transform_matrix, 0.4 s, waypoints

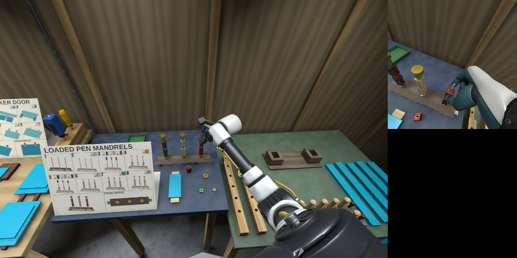R 537 -408 959, 18 33 -93, 87 -49 0, 5, tips 15 32 124, 16 61 125, 6 44 68, -10 40 60, -21 40 54. Base. Head -33 41. Camera 62 -51 1557, 63 -41 -66, -55 -84 0
matrix: 0.457 0.870 0.184 0.537 0.807 -0.492 0.327 -0.408 0.375 -0.001 -0.927 0.959; gripper: 0.005; thumb: 0.015 0.032 0.124; index: 0.016 0.061 0.125; middle: 0.006 0.044 0.068; ring: -0.010 0.040 0.060; little: -0.021 0.040 0.054
base: 0.000 0.000 0.000
head: -0.579 0.724

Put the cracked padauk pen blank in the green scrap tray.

matrix: 0.457 0.870 0.184 0.537 0.807 -0.492 0.327 -0.408 0.375 -0.001 -0.927 0.991; gripper: 0.000; thumb: 0.016 0.042 0.121; index: 0.017 0.051 0.122; middle: 0.006 0.044 0.064; ring: -0.010 0.041 0.057; little: -0.022 0.042 0.051
head: -0.577 0.724
